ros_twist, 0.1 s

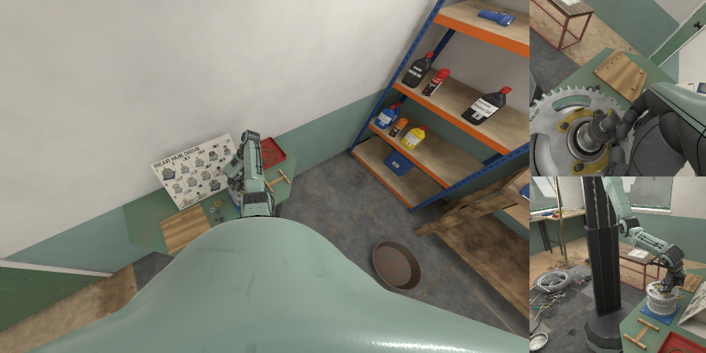R 610 105 145, 5 -8 -100, -48 87 -9, 2, tips 22 40 129, 25 71 131, 8 53 77, -13 50 70. Base. Head -3 58. Camera 99 -4 992, 53 -3 -85, -5 -100 0

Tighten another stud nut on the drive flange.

twist: {linear: {x: -0.007, y: 0.000, z: -0.010}, angular: {x: 0.01, y: 0.03, z: 1.65}}
gripper: {position: 0.005}
thumb: {thumb_x: 0.000, thumb_y: 0.000, thumb_z: 0.000}
index: {index_x: 0.000, index_y: 0.000, index_z: 0.000}
middle: {middle_x: 0.000, middle_y: -0.001, middle_z: 0.016}
ring: {ring_x: 0.000, ring_y: 0.000, ring_z: 0.021}
cmd_vel: {linear: {x: 0.000, y: 0.000}, angular: {z: 0.00}}
head: {pan: 0.00, tilt: 0.00}
